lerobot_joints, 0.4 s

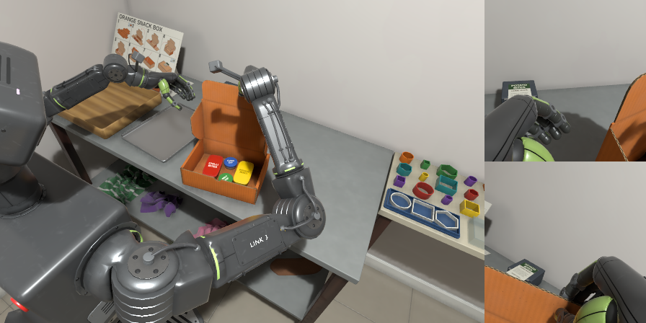R joints 75 30 -43 99 54 -74 46, 591 -67 1139, 27 41 -87, 91 18 37, 0, tips 16 46 121, 21 57 125, 4 57 124, -12 56 122, -27 59 109. L joints 65 50 -48 104 74 -55 59, 559 127 1060, 7 -71 -70, -100 1 -10, 52, tips 15 -13 124, 21 -80 125, 4 -80 125, -12 -81 122, -28 -83 110. Torso joints 380. Base. Camera -41 -400 1564, 64 32 -70, 49 -87 6
{"right_j1.pos": 75.3, "right_j2.pos": 30.2, "right_j3.pos": -43.3, "right_j4.pos": 98.7, "right_j5.pos": 53.6, "right_j6.pos": -73.7, "right_j7.pos": 45.6, "right_grip.pos": 0, "right_thumb_x.pos": 16.1, "right_thumb_y.pos": 46.3, "right_thumb_z.pos": 120.9, "right_index_x.pos": 20.6, "right_index_y.pos": 57.5, "right_index_z.pos": 124.6, "right_middle_x.pos": 4.2, "right_middle_y.pos": 56.5, "right_middle_z.pos": 124.0, "right_ring_x.pos": -12.2, "right_ring_y.pos": 55.8, "right_ring_z.pos": 122.3, "right_little_x.pos": -27.4, "right_little_y.pos": 58.6, "right_little_z.pos": 109.3, "left_j1.pos": 64.9, "left_j2.pos": 49.9, "left_j3.pos": -48.0, "left_j4.pos": 103.8, "left_j5.pos": 73.8, "left_j6.pos": -55.1, "left_j7.pos": 59.3, "left_grip.pos": 54, "left_thumb_x.pos": 15.1, "left_thumb_y.pos": -13.4, "left_thumb_z.pos": 124.3, "left_index_x.pos": 21.1, "left_index_y.pos": -80.0, "left_index_z.pos": 125.4, "left_middle_x.pos": 4.0, "left_middle_y.pos": -80.5, "left_middle_z.pos": 125.4, "left_ring_x.pos": -12.2, "left_ring_y.pos": -81.0, "left_ring_z.pos": 121.9, "left_little_x.pos": -27.8, "left_little_y.pos": -82.5, "left_little_z.pos": 109.5, "t1.pos": 379.7, "forward.pos": 0.0, "left.pos": 0.0, "turn_left.pos": 0.0}

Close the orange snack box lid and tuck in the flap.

{"right_j1.pos": 62.3, "right_j2.pos": 36.4, "right_j3.pos": -41.3, "right_j4.pos": 114.5, "right_j5.pos": 35.6, "right_j6.pos": -60.3, "right_j7.pos": 51.5, "right_grip.pos": 0, "right_thumb_x.pos": 11.1, "right_thumb_y.pos": 67.3, "right_thumb_z.pos": 110.0, "right_index_x.pos": 19.5, "right_index_y.pos": 32.5, "right_index_z.pos": 111.6, "right_middle_x.pos": 4.8, "right_middle_y.pos": 44.5, "right_middle_z.pos": 117.9, "right_ring_x.pos": -11.5, "right_ring_y.pos": 51.6, "right_ring_z.pos": 120.4, "right_little_x.pos": -27.3, "right_little_y.pos": 57.3, "right_little_z.pos": 109.0, "left_j1.pos": 64.9, "left_j2.pos": 49.8, "left_j3.pos": -48.1, "left_j4.pos": 103.8, "left_j5.pos": 73.8, "left_j6.pos": -55.2, "left_j7.pos": 59.3, "left_grip.pos": 54, "left_thumb_x.pos": 15.2, "left_thumb_y.pos": -12.9, "left_thumb_z.pos": 124.6, "left_index_x.pos": 21.0, "left_index_y.pos": -79.9, "left_index_z.pos": 125.5, "left_middle_x.pos": 4.0, "left_middle_y.pos": -80.7, "left_middle_z.pos": 125.4, "left_ring_x.pos": -12.3, "left_ring_y.pos": -80.3, "left_ring_z.pos": 121.9, "left_little_x.pos": -27.8, "left_little_y.pos": -82.6, "left_little_z.pos": 109.5, "t1.pos": 379.5, "forward.pos": -0.1, "left.pos": -0.1, "turn_left.pos": 0.0}
